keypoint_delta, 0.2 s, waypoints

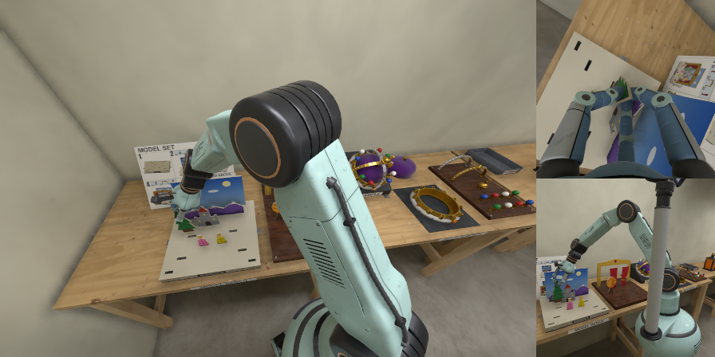R -313 535 364, -50 87 -5, -14 -2 99, 0, tips 0 -11 146, 6 4 145, -4 4 145. Base. Camera 700, 0 70 71, 100 0 0

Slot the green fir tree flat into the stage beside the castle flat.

R501503499502501481496500521t500522486i476485480m524485479 B500500500
